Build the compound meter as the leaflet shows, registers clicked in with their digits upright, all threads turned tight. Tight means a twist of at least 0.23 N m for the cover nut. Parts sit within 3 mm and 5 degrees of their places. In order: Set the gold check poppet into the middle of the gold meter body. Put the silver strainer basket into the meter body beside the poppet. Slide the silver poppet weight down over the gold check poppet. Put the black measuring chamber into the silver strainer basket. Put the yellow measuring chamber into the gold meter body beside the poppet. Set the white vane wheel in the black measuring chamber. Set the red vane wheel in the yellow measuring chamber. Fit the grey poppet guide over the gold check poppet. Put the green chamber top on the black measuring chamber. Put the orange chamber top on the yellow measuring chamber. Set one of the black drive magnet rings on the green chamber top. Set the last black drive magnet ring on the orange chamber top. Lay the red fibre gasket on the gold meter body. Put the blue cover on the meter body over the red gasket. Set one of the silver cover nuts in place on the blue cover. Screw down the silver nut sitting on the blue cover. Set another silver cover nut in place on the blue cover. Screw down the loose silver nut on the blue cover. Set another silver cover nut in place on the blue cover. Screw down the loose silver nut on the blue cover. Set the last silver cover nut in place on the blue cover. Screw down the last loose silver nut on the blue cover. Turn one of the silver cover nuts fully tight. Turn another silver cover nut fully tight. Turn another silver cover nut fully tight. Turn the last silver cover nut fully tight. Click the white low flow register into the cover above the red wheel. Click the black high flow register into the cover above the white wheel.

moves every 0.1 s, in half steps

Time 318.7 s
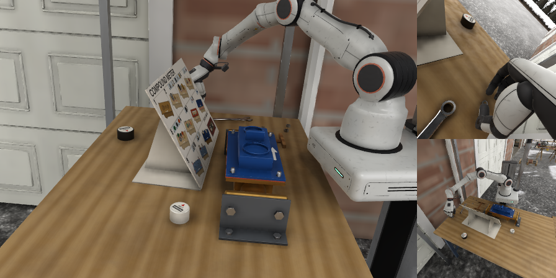C523 R484625607500600500405500470012t525543655i525590656m509562606r486557594l470556585e567515545

R506502500
R506506502500502500500
R504508500
R504510498
R502508498
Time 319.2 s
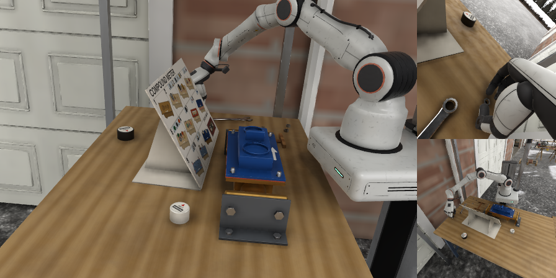C523 R485627607500600500404500471012t525543655i525590656m509562606r486557594l470556585e567516546

R502508498
R500508498
R500510498
R502510498
R502498498
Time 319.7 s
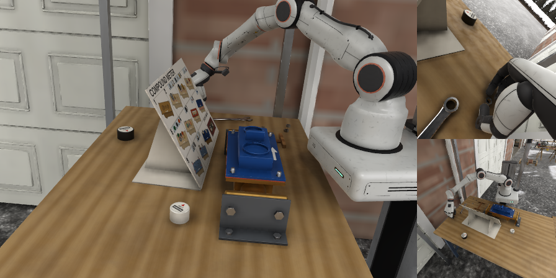C523 R485629607500600500404500471012t525543654i525590655m509562606r486557594l470556585e566517546

Ri499501502
R502498498
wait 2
Ri500501501
Rt500506500i501495501
Ri501495500
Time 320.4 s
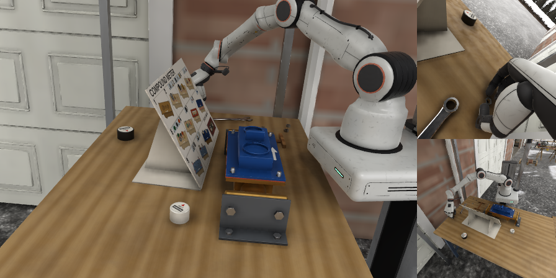C523 R485629607500600500404500471011t525544655i525590657m509562606r486557594l470556585e567517546

R502498498
Rt499503500i500495500
Rt500502500i500495500
Ri500495500
Rt500503500i500499500
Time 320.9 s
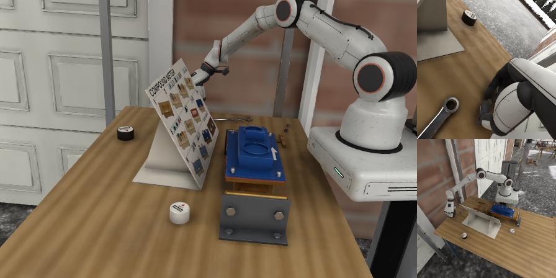C523 R485629607500600500404500471001t524549655i526582657m509561606r486557594l470556585e567517546

Rt500501499i500498499
Rt500503498i501496498m500500497r500500497l501500497
Rt501505497i501494497m500499495r500500496
Rr500500496l501501496
Rt501506497i501493497m500500495r500500496l501501496
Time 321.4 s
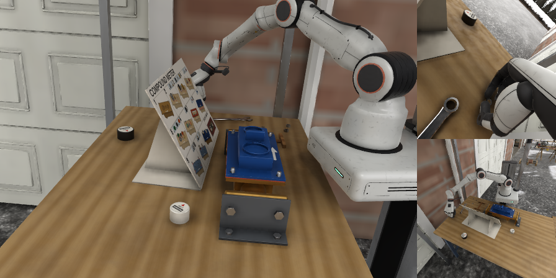C523 R485629607500600500404500471001t525549655i526582657m509561601r486557590l470556582e567517546

Rm500500495r500500496
Rr500501496l501501497
Rm500500496r500501496l500501497
Rm500500496r500501496l500501497
hold
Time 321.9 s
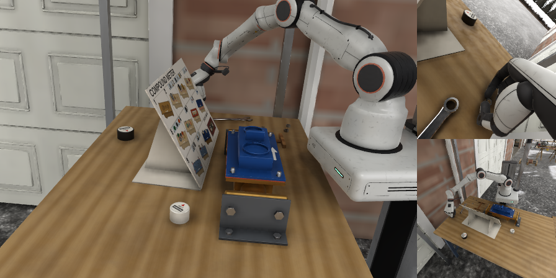C523 R485629607500600500404500471001t525549655i526582657m509561594r486558584l469558576e567517546

Rm500501496r500501496l500501497
hold
hold
R502494498m500502498r499502498l500501498
R502492498
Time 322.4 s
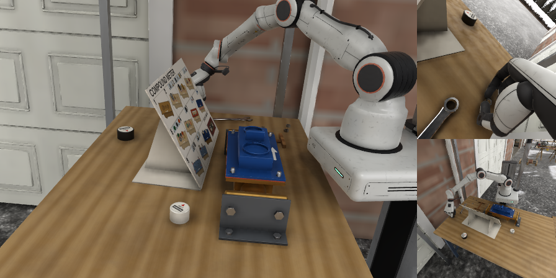C523 R485628607500600500404500471002t525549655i526582657m509563590r486560580l469559573e567517546

R502488500
R502486500
R500486498
hold
R502496498
hold
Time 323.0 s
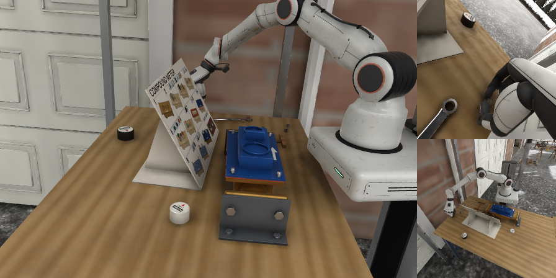C523 R485626607500600500404500471002t525549655i526582657m509564589r485560579l469560572e567515546

hold
R502474498
R502448496
R506420494
R514408488
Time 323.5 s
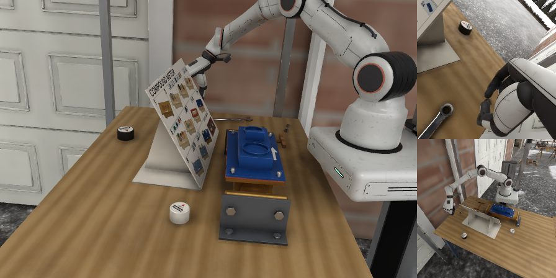C523 R485614607500600500404500471002t525549655i526582657m509564589r485560579l469560572e568509543

R522402482
R532406472
R545418459
R557432451
R565450445
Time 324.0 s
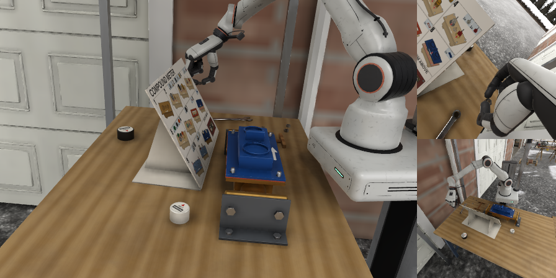C523 R496592597499600501404500471002t525549655i526582657m509564589r485560579l469560572e578488533

R567464441
R569478437
R571490437
R565500443
R553506451
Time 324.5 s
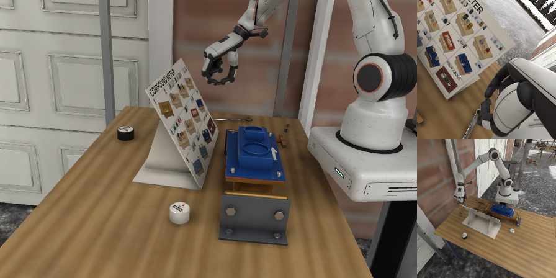C523 R513588583499600501404500471002t525549655i526582657m509564589r485560579l469560572e589473519

R540512465
R526516478
R512512488
R504504496
hold
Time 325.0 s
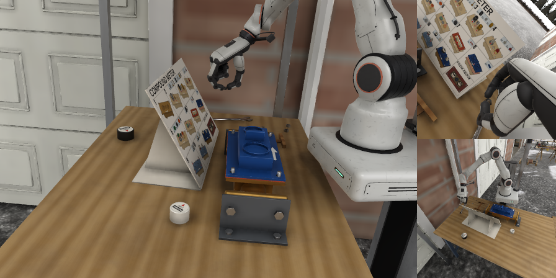C523 R519591578500600500404500471002t525549655i526582657m509564589r485560579l469560572e592471516

hold
hold
B495502500
B485505500
R504496496500500502500 B474508500
B464511500
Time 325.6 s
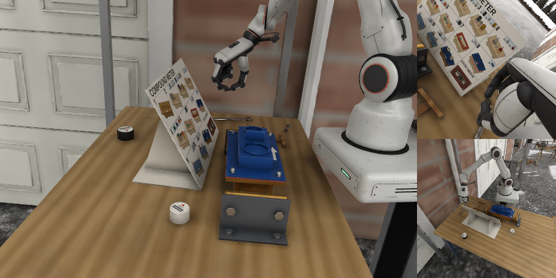C523 R522591577501600500404501471002t525549655i526582657m509564589r485560579l469560572e598471515

Rt499506498r500501500 B455514500
B449516500
B444518500
B440519500
B438519499
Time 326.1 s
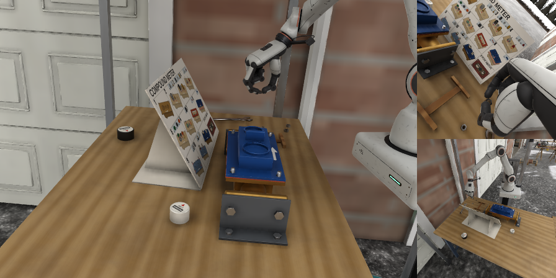C523 R554591571500600500404500471002t523549655i526582657m509564589r486561579l469560572e627471510

B437520499
R502498500 B439519500
B443518500
B448516500
B455514500
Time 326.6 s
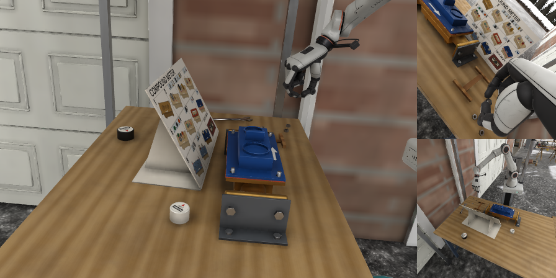C523 R588591566500600500404500471002t523549655i526582657m509564589r486561579l469560572e661471505

B464511500
Rt502506497 B473509500
B483506500
B493502500
hold
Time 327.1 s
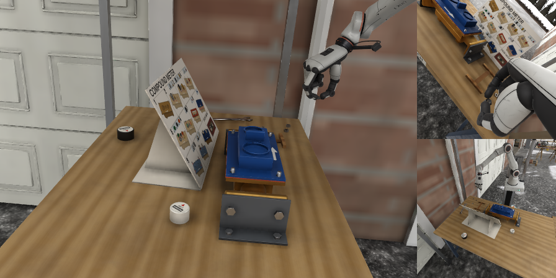C523 R601591563499600500404499471002t524549655i526582657m509564589r486561579l469560572e674471502

hold
hold
hold
R484488484500498500500
R462480467500496500500
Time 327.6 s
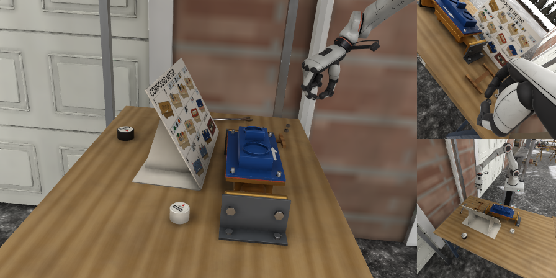C523 R599590563500600500404500471002t524549655i526582657m509564589r486561579l469560572e674471502

R439482449502494498500
R425490439502492500500
R415496433500490502500
R413498431500490502500
R415500429500488502500
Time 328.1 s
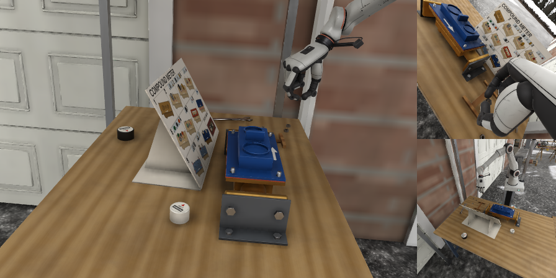C523 R579588547501600500407501463002t524549655i526582657m509564589r486561579l469560572e666471497

R417498429500488502500
R415498431500488502500
R415498433500486502500
R415498431498486502500
R413498431498488504500
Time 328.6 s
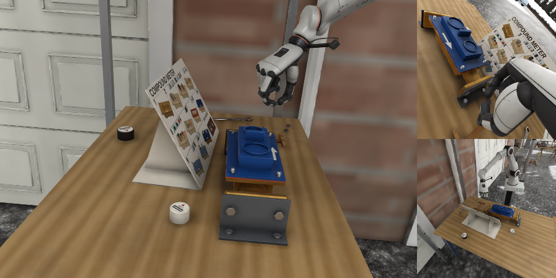C523 R555588528502600500413502452002t524549655i526582657m509564589r486561579l469560572e655476494

R415498431500488504500
R415498431500488502500
R417500433500488502500
R419504435498490504500
R429514443498492504500
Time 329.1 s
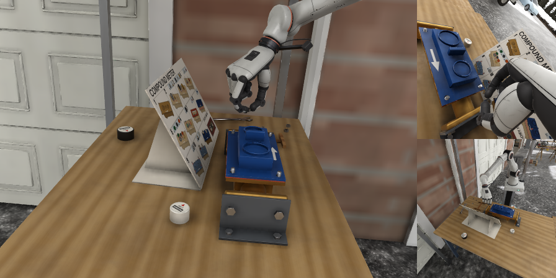C523 R531589510501600500419501442002t524549655i526582657m509564589r486561579l469560572e640484491

R445526455500494504500
R468532472
R486530488
R496518496498500502500
hold
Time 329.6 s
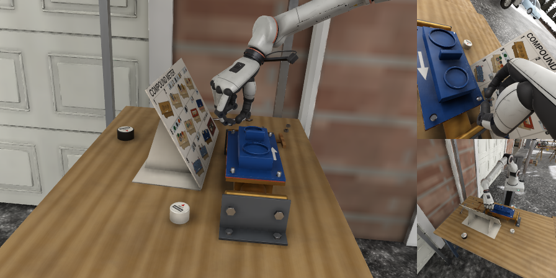C523 R523596502501600500420501440002t524549655i526582657m509564589r486561579l469560572e633491490

hold
R502498500500500502500
R502498500
hold
R504498496
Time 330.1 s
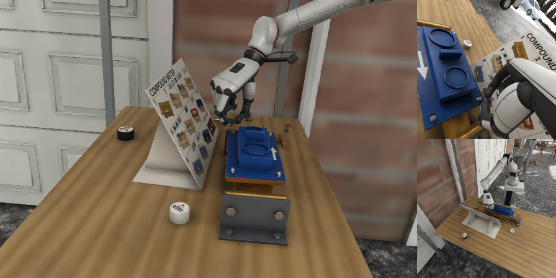C523 R523596503500600500420500439002t524549655i526582657m509564589r486561579l469560572e633491490

R504498490
R504498488
R506498488
R506498488
R504500488
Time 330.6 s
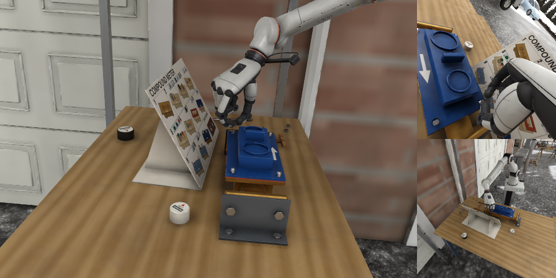C523 R523596500500600500420500440002t524549655i526582657m509564589r486561579l469560572e634489488

R504504490
R504506492
R504506494
R502508496
R502506498
